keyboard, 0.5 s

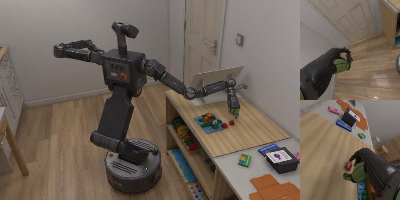R 548 1049 1463, 3 100 0, 4 -1 -100, 29, tips 14 16 125, 15 77 125, 6 44 74, -10 40 66, -21 39 60. L -467 886 2129, 0 100 2, -79 1 -61, 0, tips 33 -78 94, 29 -110 121, 5 -41 64, -9 -38 59, -22 -37 54. Base. Camera 1118, -2 52 85, 100 5 0

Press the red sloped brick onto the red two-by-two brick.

R> a20 f14 s26 e5 j1
